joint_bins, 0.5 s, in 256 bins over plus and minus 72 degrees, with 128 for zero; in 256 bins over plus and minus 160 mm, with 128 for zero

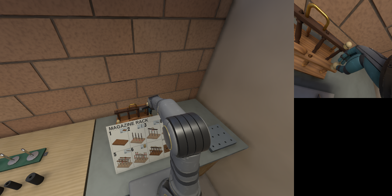R joints -24 8 -29 114 -7 22 17, 514 -33 188, 0 0 -100, 97 -25 0, 11, tips 13 27 104, 20 51 106, 6 51 105. Torso joints 574. Base. Camera 23 135 719, 76 -22 -61, -28 -96 0

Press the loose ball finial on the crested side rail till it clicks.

128 128 128 128 128 128 128 0 128 132 127 128 125 127 128 126 127 128 128 128 128
